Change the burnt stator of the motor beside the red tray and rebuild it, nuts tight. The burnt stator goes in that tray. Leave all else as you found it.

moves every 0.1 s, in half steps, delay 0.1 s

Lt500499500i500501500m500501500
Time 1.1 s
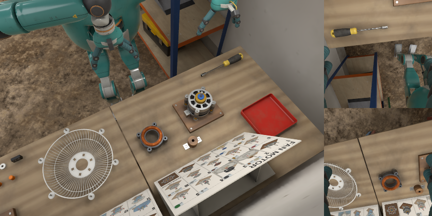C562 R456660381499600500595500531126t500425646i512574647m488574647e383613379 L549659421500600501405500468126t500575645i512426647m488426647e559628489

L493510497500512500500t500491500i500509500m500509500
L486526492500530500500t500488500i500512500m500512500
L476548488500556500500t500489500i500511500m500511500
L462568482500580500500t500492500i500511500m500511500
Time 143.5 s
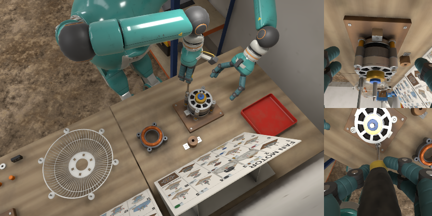C562 R520669372500600500455500411015t500483645i512515646m488516646e448605351 L557697381450582473548500412105t500561646i512440647m488439647e582637470

hold
hold
R500500500
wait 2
R500500500500452500500
R500500500500402500500e503520485
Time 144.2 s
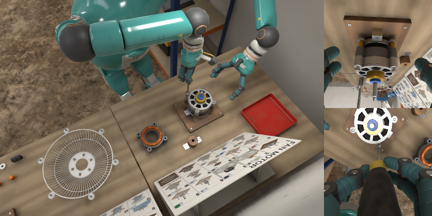C562 R520669372500600500455500411015t500483645i512515646m488516646e448605351 L557697381450582473548500412105t500561646i512440647m488439647e582637470

R500500498500384500500
R500498500498382500500
R500500500500382500500e505526483
R500500500500382500500
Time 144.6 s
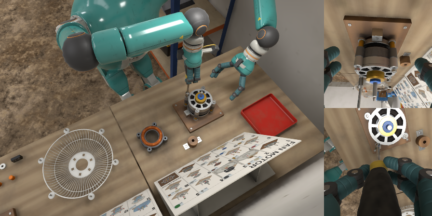C562 R520669372500600500542500409015t500483645i512515646m488516646e450612347 L557697381450582473548500412105t500561646i512440647m488439647e582637470

R500498498500382500500e504522487
R500500498500382500500
R502500500500382500500
R502500500500382500500e506522491
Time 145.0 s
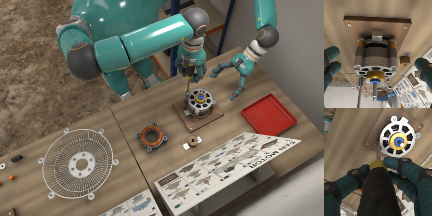C562 R520669372500600500593500464015t500483645i512515646m488516646e450616344 L557697381450582473548500412105t500561646i512440647m488439647e582637470

R502500500500380500500
R500498502500380500500
R500500502500382500500e509522492
R502500500500382500500
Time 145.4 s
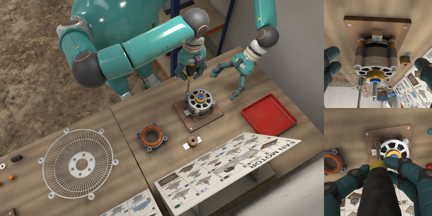C562 R520669372500600500587500549015t500483645i512515646m488516646e452621342 L557697381450582473548500412105t500561646i512440647m488439647e582637470

R500498502500382500500e507518495
R500500502500380500500
R500500502500380500500
R500500502500382500500e508518497
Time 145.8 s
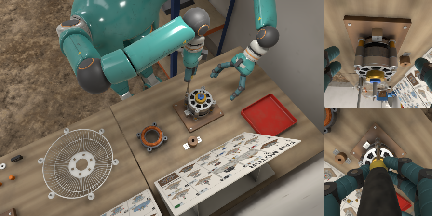C562 R520669372500600500506500600015t500483645i512515646m488516646e455627340 L557697381450582473548500412105t500561646i512440647m488439647e582636470

R500500502500382500500
R500500502500382500500e498498500
R500500500500380500500
R498498500500382500500e502508498
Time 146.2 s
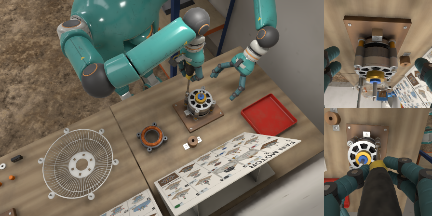C562 R520669372500600500435500576015t500483645i512515646m488516646e455628340 L557697381450582473548500412105t500561646i512440647m488439647e582637470

R498498502500382500500
R498498502500390500500
R500492500500430500500e504504501
R500484500500484500500
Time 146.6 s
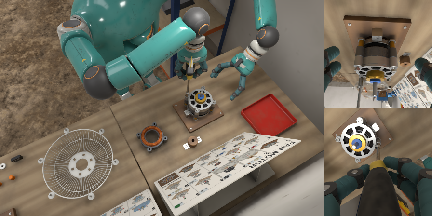C562 R520669372500600500400500500015t500483645i512515646m488516646e456632340 L557697381450582473548500412105t500561646i512440647m488439647e582636470

R500486500500546500500
R500494500500594500500
R500500500500616500500
R500500500500620500500
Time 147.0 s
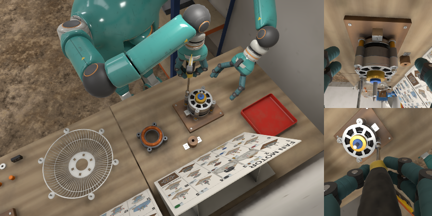C562 R520667372500600500403500524015t500483645i512515646m488516646e456629340 L557697381450582473548500412105t500561646i512440647m488439647e582637470

R500498498500620500500
R500500498500620500500e491480504
R502500498502622500500
R500498500502620500500
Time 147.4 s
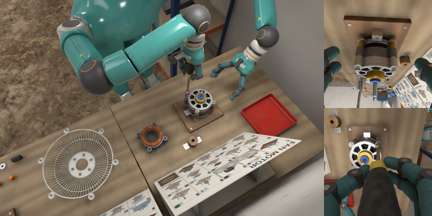C562 R520667372500600500468500595015t500483645i512515646m488516646e454625341 L557697381450582473548500412105t500561646i512440647m488439647e582637470

R500500500500620500500e491478506
R500498500500620500500
R500498500502620500500e489474508
R498500498502620500500
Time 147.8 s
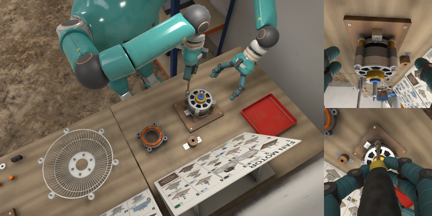C562 R520667372500600500545500589015t500483645i512515646m488516646e453622342 L557697381450582473548500412105t500561646i512440647m488439647e582637470

R498498498500622500500
R498498500500620500500e492474512
R500500500502620500500
R500500500502622500500e492472514
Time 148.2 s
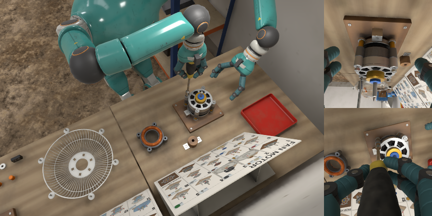C562 R520667372500600500598500521015t500483645i512515646m488516646e451616344 L557697381450582473548500412105t500561646i512440647m488439647e582637470

R498500500500620500500
R498498502500620500500
R500500502502620500500e493472518
R500498500502622500500
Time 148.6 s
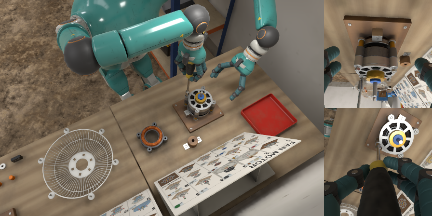C562 R520667372500600500570500428015t500483645i512515646m488516646e449609348 L557697381450582473548500412105t500561646i512440647m488439647e582637470

R500498502500620500500
R500500502500618500500
R500498500500600500500
R500498500500578500500e500500500
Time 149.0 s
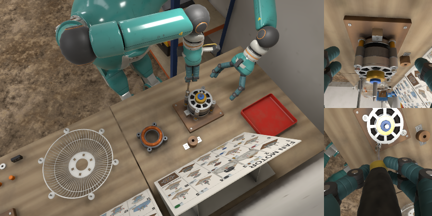C562 R520667372500600500499500400015t500483645i512515646m488516646e448606351 L557697381450582473548500412105t500561646i512440647m488439647e582637470

R500500500500552500500
R500500500500534500500
R500498502500518500500
hold
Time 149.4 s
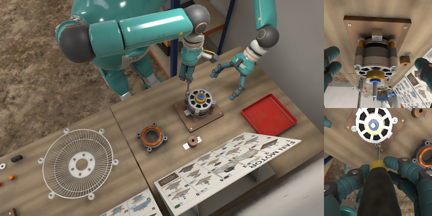C562 R520667372500600500455500411015t500483645i512515646m488516646e448605351 L557697381450582473548500412105t500561646i512440647m488439647e582637470

hold
hold
hold
R500504498
R500508498
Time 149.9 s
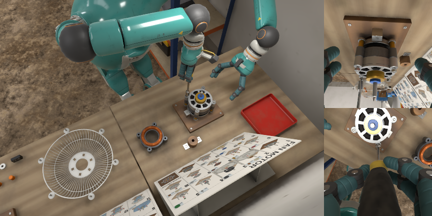C562 R520667372500600500454500411015t500483645i512515646m488516646e448605351 L557697381450582473548500412105t500561646i512440647m488439647e582637470

R500510498
R500508500
hold
R500502500
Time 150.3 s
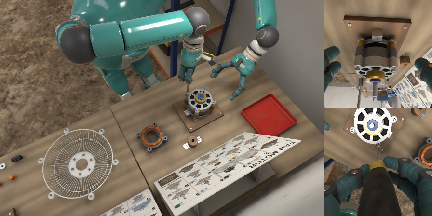C562 R520669372500600500454500411015t500483645i512515646m488516646e448606351 L557697381450582473548500412105t500561646i512440647m488439647e582637470

hold
hold
hold
R500500500500452500500
R500500500500402500500
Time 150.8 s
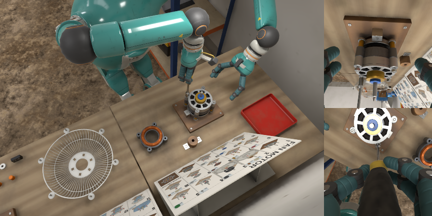C562 R520669372500600500454500411015t500483645i512515646m488516646e448606350 L557697381450582473548500412105t500561646i512440647m488439647e582637470

R500500498500384500500e503526481
R500500498498382500500
R500500500498380498500
R500500500500382500500e503524485
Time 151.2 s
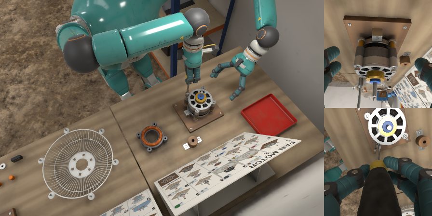C562 R520669372500600500531500405015t500483645i512515646m488516646e450612347 L557697381450582473548500412105t500561646i512440647m488439647e582637470

R500500498500382500500
R502500500500382500500
R502500500498382500500e506522491
R502500500498382500500
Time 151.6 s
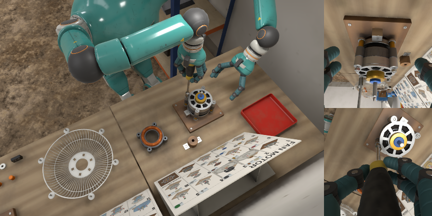C562 R520669372500600500593500464015t500483645i512515646m488516646e451618343 L557697381450582473548500412105t500561646i512440647m488439647e582637470

R500498500500380500500e507520493
R502498500500382500500
R502500500500382500500
R500500502498382500500e505520493
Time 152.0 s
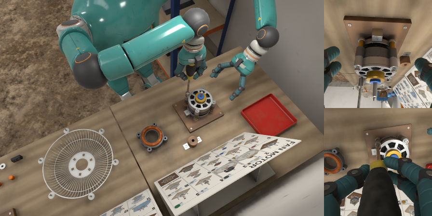C562 R520669372500600500587500549015t500483645i512515646m488516646e452622342 L557697381450582473548500412105t500561646i512440647m488439647e582637470

R500500502500382500500
R500500502500380500500e508516497
R500500500500382500500
R500498502498382500500
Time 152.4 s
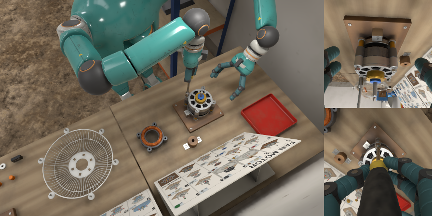C562 R520669372500600500517500599015t500483645i512515646m488516646e454627341 L557697381450582473548500412105t500561646i512440647m488439647e582637470

R500498502498382500500e502504500
R500500502500382500500e498492502
R498500502500382500500
R498498500500380500500e500500500
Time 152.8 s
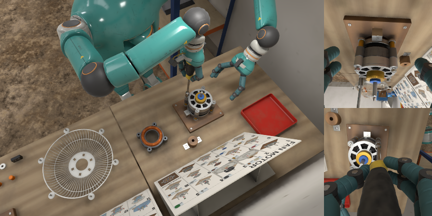C562 R520669372500600500427500568015t500483645i512515646m488516646e455629340 L557697381450582473548500412105t500561646i512440647m488439647e582637470

R500498500500382500500e498496500
R498498500500390500500
R498492500500430500500
R500486500500482500500
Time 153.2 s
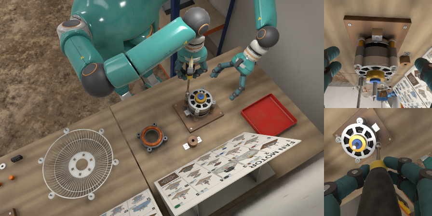C562 R520669372500600500400500500015t500483645i512515646m488516646e455629340 L557697381450582473548500412105t500561646i512440647m488439647e582636470

R500486502500546500500e497480507
R500494502500594500500e493474507
R500498500500616500500
R502498498500620500500e491478506
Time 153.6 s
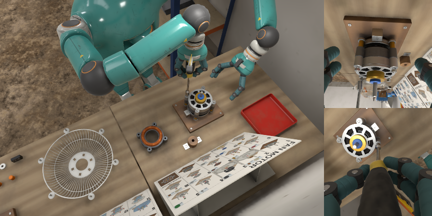C562 R520667372500600500403500524015t500483645i512515646m488516646e455627341 L557697381450582473548500412105t500561646i512440647m488439647e582637470

R502500498500620500500
R500500498502620500500e491478506
R500500500502620500500
R500498500500622500500e489474508
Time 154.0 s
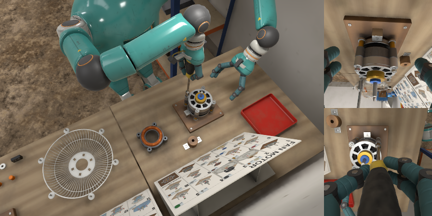C562 R520667372500600500468500595015t500483645i512515646m488516646e453621342 L557697381450582473548500412105t500561646i512440647m488439647e582637470

R500500498500622500500
R500498498502620500500e490474510
R500500498502618500500
R500498500500616500500
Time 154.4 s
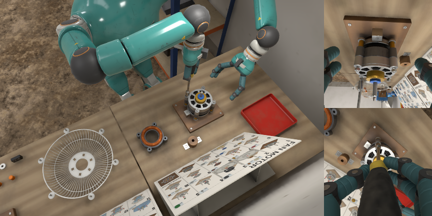C562 R520667372500600500545500589015t500483645i512515646m488516646e451617344 L557697381450582473548500412105t500561646i512440647m488439647e582637470

R498498500500616500500
R498500500502618500500
R498498500502620500500
R498500500500620500500e493472516
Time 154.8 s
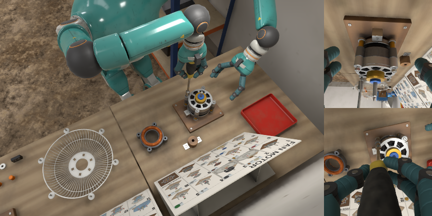C562 R520667372500600500597500523015t500483645i512515646m488516646e450613346 L557697381450582473548500412105t500561646i512440647m488439647e582637470

R500498500500620500500
R500498500502622500500e493470519
R500500500502622500500
R500500502500620500500
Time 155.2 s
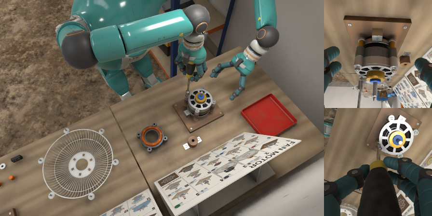C562 R520667372500600500578500438015t500483645i512515646m488516646e449608349 L557697381450582473548500412105t500561646i512440647m488439647e582637470

R498500502500618500500e496472523
R498498502500618500500
R500498500500602500500e497490509
R500500500500582500500e502512489
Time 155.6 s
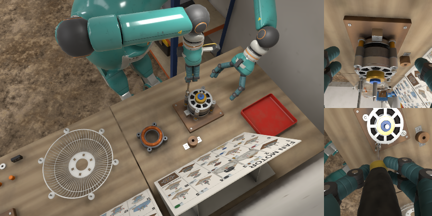C562 R520667372500600500501500400015t500483645i512515646m488516646e448602354 L557697381450582473548500412105t500561646i512440647m488439647e582637470

R500500498502558500500e503518483
R500498500500536500500
R500498500500518500500
R500500502
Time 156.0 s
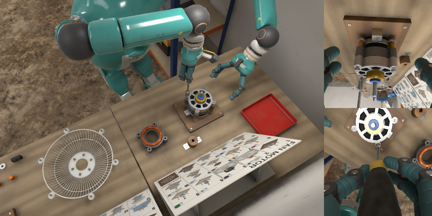C562 R520667372500600500456500410015t500483645i512515646m488516646e448604352 L557697381450582473548500412105t500561646i512440647m488439647e582636470

hold
hold
hold
R500502500
R500506500
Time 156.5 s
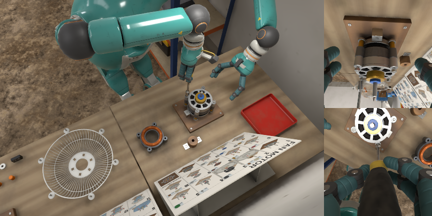C562 R520667372500600500454500411015t500483645i512515646m488516646e448604352 L557697381450582473548500412105t500561646i512440647m488439647e582637470

R500508498
R500508498
R500506500
hold
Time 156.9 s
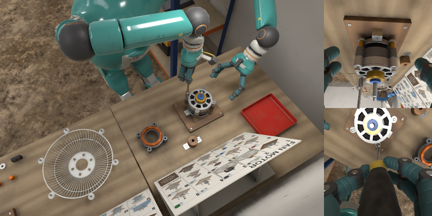C562 R520669372500600500455500411015t500483645i512515646m488516646e448605351 L557697381450582473548500412105t500561646i512440647m488439647e582637470

hold
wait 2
R500500500500452500500 Lt500491500i500508500m500508500
R500500498500402500500 Lt500487500i500511500m500512500
R500500498500382500500e502528479 Li500511500m500512500
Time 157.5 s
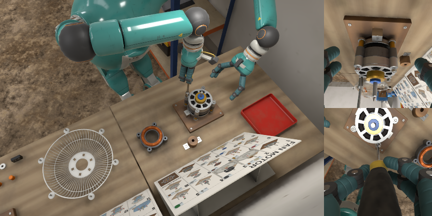C562 R520669372500600500467500405015t500483645i512515646m488516646e448606351 L557697381450582473548500412103t500560646i512441647m488441647e582636470

R500500498500380498500 Li500511499m500512499
R500500500498380498500 Lt500497500i500511494m500512493
R502500500498380500500e506524487 Lt500497499i500512490m500512489
R502500500498380500500 Lt500494497i500513485m500513486
